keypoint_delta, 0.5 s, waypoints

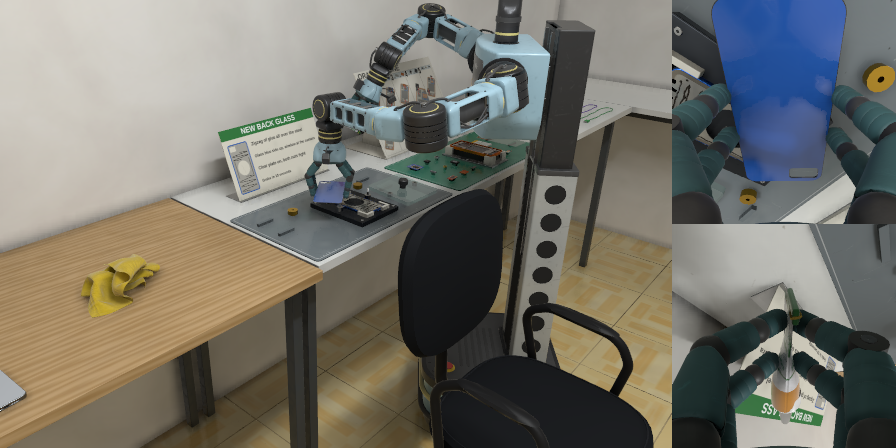R 55 533 1877, -46 88 -10, 29 4 -96, 0, tips 19 -4 129, 19 9 130, -19 13 129, -19 -11 130. L -16 612 1513, -1 100 0, -99 -1 12, 69, tips 18 41 131, 19 -45 131, -19 -44 131, -19 42 131. Base. Camera 685, 0 43 90, 100 0 0

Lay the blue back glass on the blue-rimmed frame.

R500500500t500509495i500483492m500482491r500518491 L550502530533502443470500560t500492500i500513500m500512500r500488500 B500500500
